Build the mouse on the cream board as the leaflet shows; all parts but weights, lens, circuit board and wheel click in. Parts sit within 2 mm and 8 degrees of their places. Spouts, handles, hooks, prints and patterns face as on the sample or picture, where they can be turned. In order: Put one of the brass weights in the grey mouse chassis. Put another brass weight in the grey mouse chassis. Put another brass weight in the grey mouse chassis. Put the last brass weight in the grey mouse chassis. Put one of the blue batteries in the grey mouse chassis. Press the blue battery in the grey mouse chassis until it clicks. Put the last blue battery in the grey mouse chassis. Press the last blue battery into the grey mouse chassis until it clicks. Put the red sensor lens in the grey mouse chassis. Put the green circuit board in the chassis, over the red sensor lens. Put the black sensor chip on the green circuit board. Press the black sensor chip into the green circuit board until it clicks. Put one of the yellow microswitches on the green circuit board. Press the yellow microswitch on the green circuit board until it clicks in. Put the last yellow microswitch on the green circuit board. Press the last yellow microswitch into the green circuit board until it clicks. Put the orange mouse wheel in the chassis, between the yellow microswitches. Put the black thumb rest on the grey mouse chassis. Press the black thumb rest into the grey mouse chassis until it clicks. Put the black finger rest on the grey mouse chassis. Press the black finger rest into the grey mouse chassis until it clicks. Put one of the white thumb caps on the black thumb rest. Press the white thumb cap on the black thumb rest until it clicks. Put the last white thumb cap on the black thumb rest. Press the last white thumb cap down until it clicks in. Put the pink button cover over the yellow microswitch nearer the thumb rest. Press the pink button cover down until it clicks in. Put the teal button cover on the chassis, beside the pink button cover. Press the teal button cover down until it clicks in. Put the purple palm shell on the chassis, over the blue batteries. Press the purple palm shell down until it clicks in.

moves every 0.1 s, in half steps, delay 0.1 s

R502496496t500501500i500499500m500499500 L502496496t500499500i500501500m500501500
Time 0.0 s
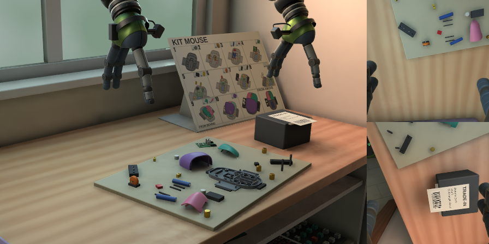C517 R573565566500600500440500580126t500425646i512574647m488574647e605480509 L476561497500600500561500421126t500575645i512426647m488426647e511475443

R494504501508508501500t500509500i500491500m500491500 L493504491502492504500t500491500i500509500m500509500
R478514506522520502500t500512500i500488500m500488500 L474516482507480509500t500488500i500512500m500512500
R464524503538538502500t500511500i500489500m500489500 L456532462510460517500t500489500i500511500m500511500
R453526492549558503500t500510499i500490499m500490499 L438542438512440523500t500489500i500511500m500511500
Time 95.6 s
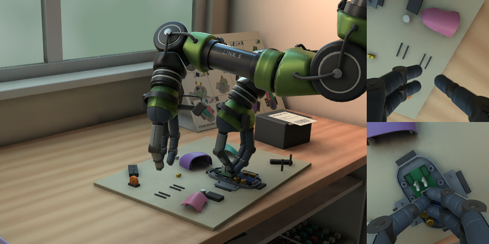C517 R533607514502600505589496546000t500494645i512507647m488503645e632540536 L494595488500600500472500404016t500517645i512484647m488484646e573541460

Rt500503499i500495498m500499500
Rt500498500i500499499m500504501
Rt500495500i500503499m500507501
Rt500494500i500504499m500507501
Rt500495501
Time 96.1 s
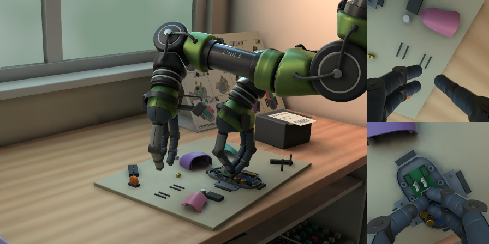C517 R533607514502600505589496546000t500491645i512508646m488507646e632540536 L494595488500600500472500404016t500517645i512484647m488484646e573541460

hold
hold
hold
R502492500
R502484502
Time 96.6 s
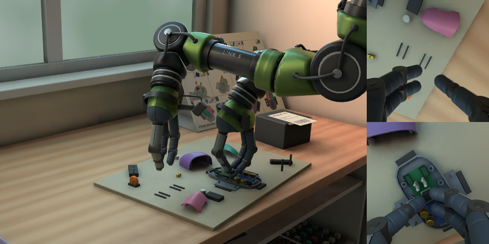C517 R533607514502600505589496546006t500488646i512511646m488511647e632540536 L494595488500600500472500404016t500517645i512484647m488484646e573541460

R509482509494500503500
R516486519490500505500
R518492518
hold
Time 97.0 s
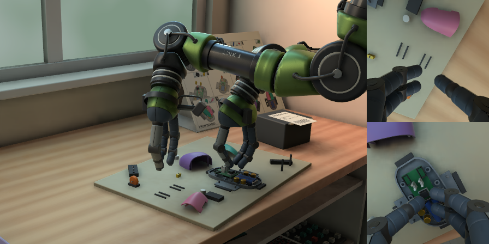C517 R534605515500600501589499546006t500488646i512511646m488511647e634540536 L494595487500600500472500404016t500517645i512484647m488484646e573541460

R504498504498500500500
hold
R502500500
hold
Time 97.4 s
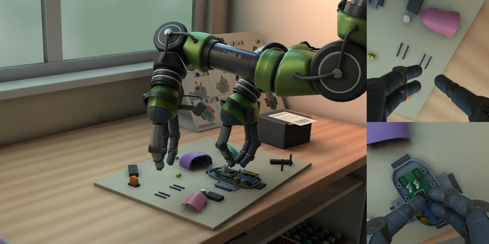C517 R535605516500600500589500546006t500488646i512511646m488511647e636540537 L494595488500600500472500404016t500517645i512484647m488484646e573541460

R502504500
R502512500500498500500
R502516500
R502516500
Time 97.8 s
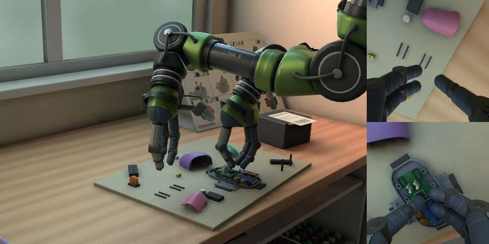C517 R535606516500600500588500547006t500488646i512511646m488511647e635540537 L494595488500600500472500404016t500517645i512484647m488484646e573541460

R502516500
R504518500
R506522501
R508528503
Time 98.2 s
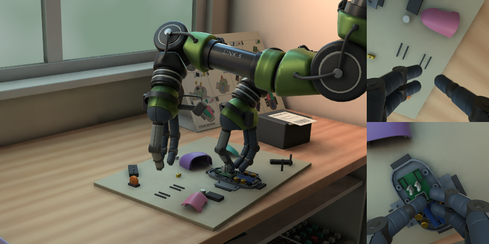C517 R534607516499600500588501547004t500490644i512511646m488511647e635540537 L494595487500600500472500404016t500517645i512484647m488484646e573541460

hold
Rt500495503
R510514503
R510500503t500493504
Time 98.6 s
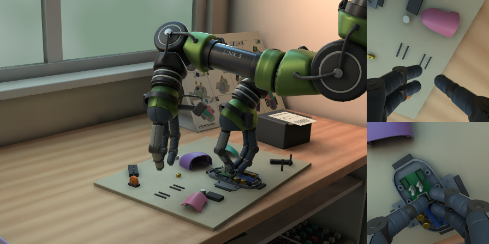C517 R534608516498600499588502547002t500492643i512511646m488511647e635540537 L494595487500600500473500404016t500517645i512484647m488484646e573541460

R510488503t500492504
R506478501t500493504
R504478500
Rt500501500
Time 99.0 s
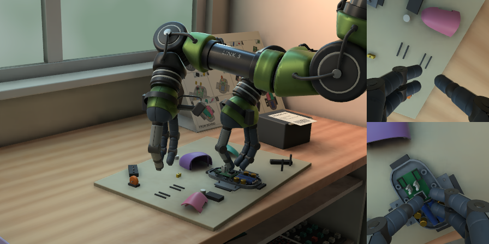C517 R535606516500600500588500547009t500485647i512511646m488511647e635541537 L494595488500600500472500404016t500517645i512484647m488484646e573541460

Rt500503498
Rt500504498
hold
R500496504t500498499i500503500m500504500 L502498504
R500482518t500489499i500512500m500512500 L508482521500500504500
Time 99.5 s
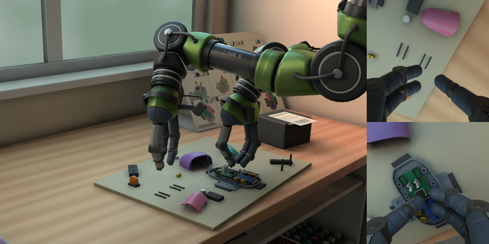C517 R535604516500600500588500547006t500487646i512511646m488511647e636540537 L494595487500600500472500404016t500517645i512484647m488484646e573541460

R500462538t500480500i500520501m500520500 L514466545503496508500
R498450564500488500500t500475500i500526500m500526500 L521464576507488515500
R496448587500474500500t500477500i500524500m500524500 L528478600512480519500
R494464605500450500500 L528506600509478515500
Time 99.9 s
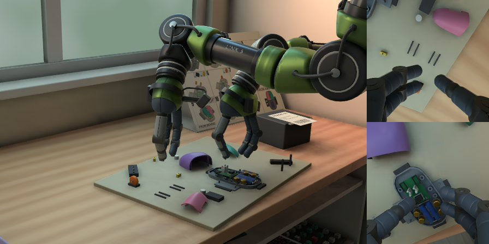C517 R534600522500600500588500548040t500471646i512528647m488528647e636541538 L495591494496600502475501403016t500517645i512484647m488484646e573541462

R493482613500428500500t500492500 L522532584506482503500
R491494617500414500500 L514554561499488490500
R491498617500410500500 L508566545492494483500
R492498611500416500500 L507568533490498483500
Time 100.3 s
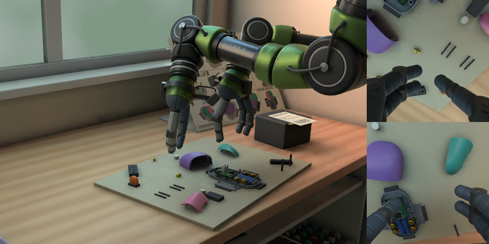C517 R533595543500600500558500581070t500456646i512543646m488543647e627538545 L499597511493600504487503401016t500517645i512484647m488484646e569539469

R493498599500424500500 L506560526495500486500
R497496579500438500500 L505540516
R499496556500454500500 L505518508500500498500
R501496532502474500500 L504504502
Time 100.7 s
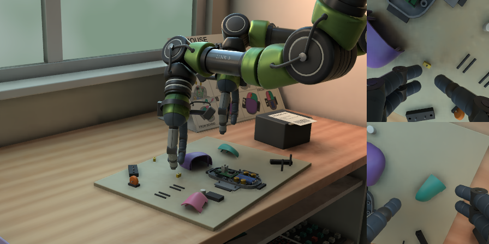C517 R531595559500600499522501598071t500456646i512543646m488543647e618534551 L500606515500600500487500401016t500517645i512484647m488484646e565537474

R499498514502488500500
hold
hold
hold
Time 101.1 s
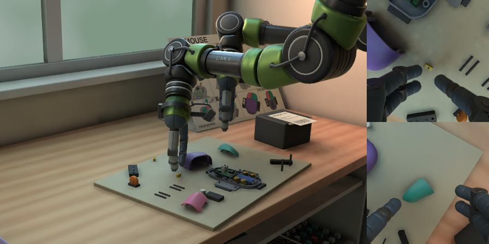C517 R531595563500600500510500600071t500456646i512543646m488543647e615533553 L500607515500600500487500401016t500517645i512484647m488484646e565536474

hold
hold
L502512500
L502526500
L502530500
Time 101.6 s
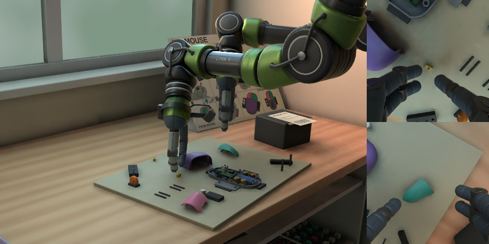C517 R531595563500600500510500600071t500456646i512543646m488543647e615533553 L500608515500600500487500401016t500517645i512484647m488484646e564536474

L502522500
L502512500
hold
hold
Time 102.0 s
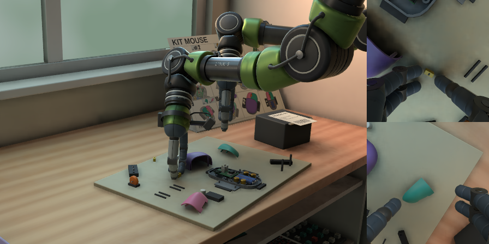C517 R531595563500600500510500600071t500456646i512543646m488543647e615533553 L500612515500600500487500401016t500517645i512484646m488484646e564536475

hold
Lt500496500i500504500m500504500
L502498500
Li500505500m500504500
Lt500496500i500505500m500504500
Lt500498499i500502499m500502499
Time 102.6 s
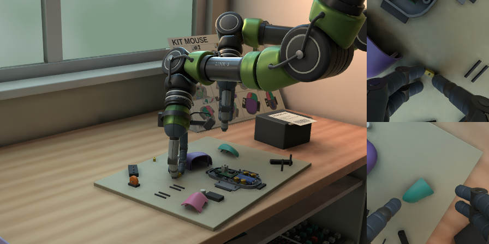C517 R531595563500600500510500600071t500456646i512543646m488543647e615533553 L500612515500600500487500401009t500514645i512487647m488488646e564536475

hold
Lt500498500i500503499m500501500
Lt500498500
hold
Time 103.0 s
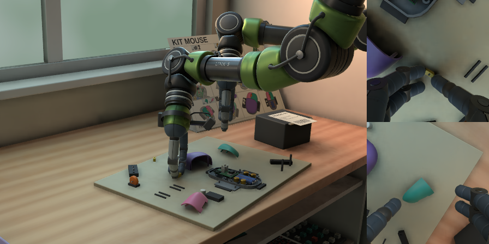C517 R531595563500600500510500600071t500456646i512543646m488543647e615533553 L500612515500600500487500401007t500513645i512488646m488490646e564536475

hold
hold
hold
hold
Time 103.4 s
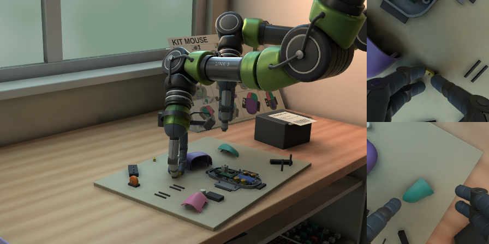C517 R531595563500600500510500600071t500456646i512543646m488543647e615533553 L500612515500600500487500401006t500512645i512488647m488490646e564536475

hold
L502494498
L502486498
L502464498502500502500
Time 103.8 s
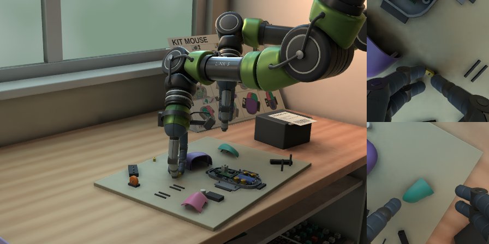C517 R531595563500600500510500600071t500456646i512543646m488543647e615533553 L500611515500600500487500401006t500512645i512488647m488490646e564536475

L502436500503502506500
L512426503503518506500
L531436509498544504500
L547460514492568501500
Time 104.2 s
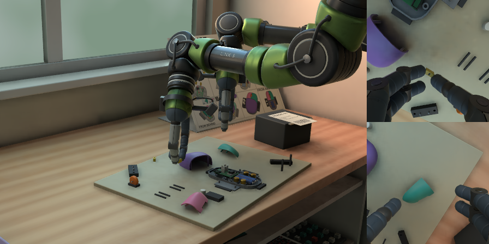C517 R531595563500600500510500600071t500456646i512543646m488543647e615533553 L501601516497600502481501402006t500512645i512488647m488490646e567537472

L556480517490582499500
L558492517488588499500
L558498517490590499500
L558500517490590499500
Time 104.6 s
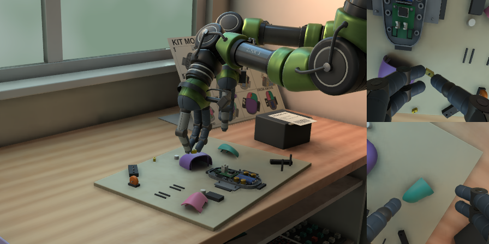C517 R531595563500600500510500600071t500456646i512543646m488543647e615533553 L510598519497600497437496422006t500512645i512488647m488490646e575540467

L558500517492590499500
L560500516492590499500
L560500516492590499500
L558504517490586499500
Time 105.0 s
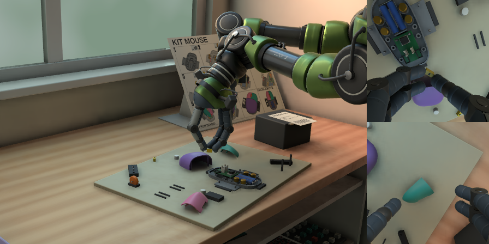C517 R531595563500600500510500600071t500456646i512543646m488543647e614533553 L520598522495600493406493467006t500512645i512488647m488490646e584542459

L554514517492582497500
L541530512494564497500
L525548506496538498500
L510548501
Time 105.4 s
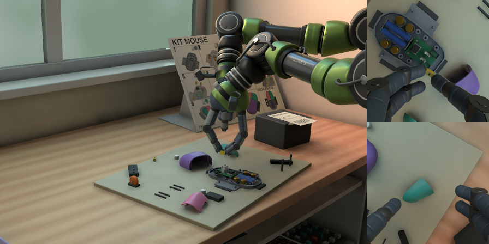C517 R531595563500600500510500600071t500456646i512543646m488543647e614533553 L528601524493599490401494513006t500512645i512488647m488490646e588542451

L504532500500504500500
hold
hold
hold
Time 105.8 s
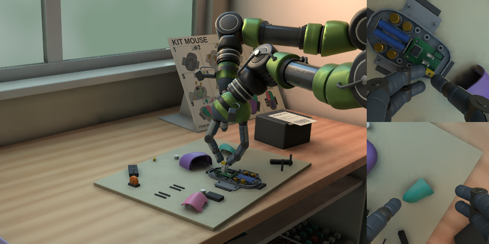C517 R531595563500600500510500600071t500456646i512543646m488543647e614533553 L529607525493599490402494516006t500512645i512488647m488490646e589542450

hold
L502502498502500502500
L502506498504500504500
L502510498
L502508498
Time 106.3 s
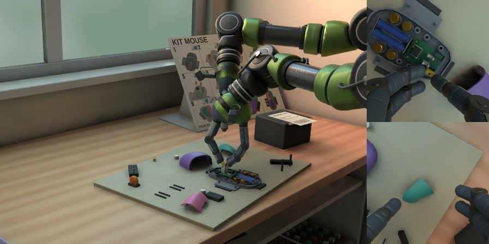C517 R531595563500600500510500600071t500456646i512543646m488543647e614533553 L529607525491599491402493516006t500512645i512488647m488490646e589542450

L502506500500500502500
hold
L500500500
hold
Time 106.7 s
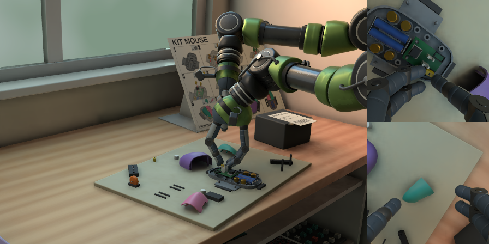C517 R531595563500600500510500600071t500456646i512543646m488543647e614533553 L529609525490599492402492516006t500512645i512488647m488490646e589542449

hold
hold
Li500502500m500501500
Lt500499500i500501500m500501500
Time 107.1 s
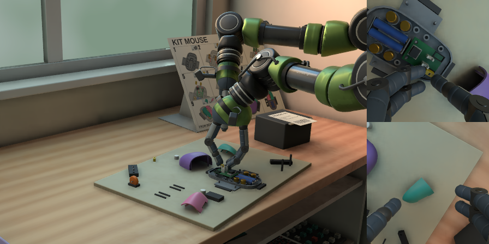C517 R531595563500600500510500600071t500456646i512543646m488543647e614533553 L529608524490599492402492516006t500512645i512488647m488490646e589542449

Lt500501500i500499500m500499500
Lt500503500i500498500m500497500
Lt500503500i500497500m500496500
hold
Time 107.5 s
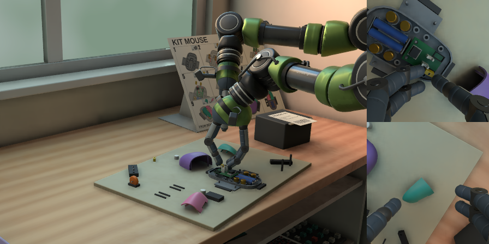C517 R531595563500600500510500600071t500456646i512543646m488543647e614533553 L529608524490599492402492516009t500514645i512487647m488489646e589542449

Lm500497500
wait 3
L502496500
L502490500m500499500
L504482498502500498500
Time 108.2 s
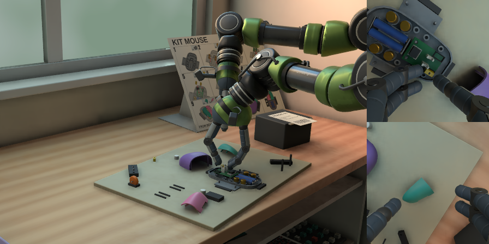C517 R531595563500600500510500600071t500456646i512543646m488543647e614533553 L529608524490599492402492516013t500516645i512485647m488486646e589542449

L505476493513500493500
L509476487525500486500
L512484483533500483500
L514492481533500483500
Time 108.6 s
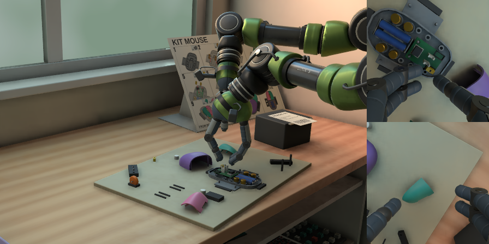C517 R531595563500600500510500600071t500456646i512543646m488543647e614533553 L530605524494600498401495516013t500516645i512485647m488485646e591542446

L511498487523500488500
hold
hold
hold
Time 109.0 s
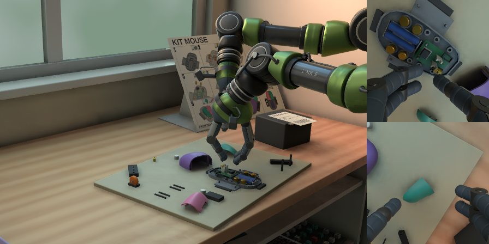C517 R531595563500600500510500600071t500456646i512543646m488543647e614533553 L531604522502599513401500516014t500516645i512485647m488485646e596541440

hold
L504506498
L504512498502498502500
L502516498
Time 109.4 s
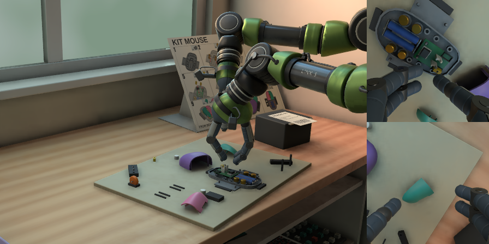C517 R531595563500600500510500600071t500456646i512543646m488543647e614533553 L531605522503599513401500516014t500516645i512485647m488485646e596541440

L502516500
L502518500500500500500
L502518500t500501500
L504522498
